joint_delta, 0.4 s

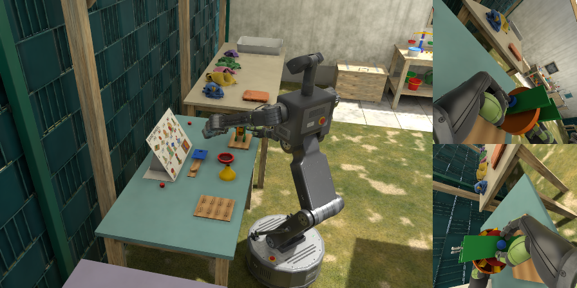R joints 28 24 -81 106 138 68 22, 464 15 114, 73 68 3, 60 -62 -50, 35, tips 15 20 125, 24 70 126, 6 69 126, -10 41 59, -21 41 53. L joints 67 35 -112 57 21 51 146, 533 94 113, -35 -93 -11, -92 32 23, 0, tips 21 -44 80, 18 -46 124, 6 -44 75, -10 -40 67, -22 -38 60. Torso joints 464. Base. Camera -1195 1392 1282, 71 -48 -52, -55 -84 2

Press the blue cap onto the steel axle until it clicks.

R484542484546480514513499t500502499i500501500m500502500r500499505l500499504 L499499500497500502500500t500500500i499498501m500500501r500500500l500500501 B500500500
